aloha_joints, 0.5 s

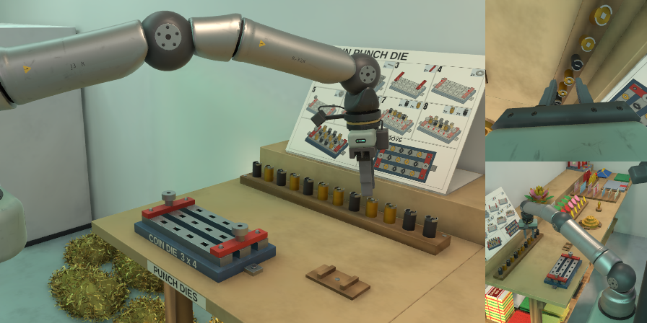R joints 27 70 -13 36 7 67 31, 682 -399 84, 7 -15 -99, 90 44 0, 36. Torso joints 474. Base. Camera -116 -861 405, 67 69 -29, 72 -69 1
[0.463, 1.214, -0.218, 0.633, 0.121, 1.170, 0.544, 0.33, 0.474, 0.000, 0.000, 0.000]

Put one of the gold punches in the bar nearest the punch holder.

[0.477, 1.272, -0.207, 0.522, 0.118, 1.198, 0.492, 0.33, 0.474, 0.000, 0.000, 0.000]
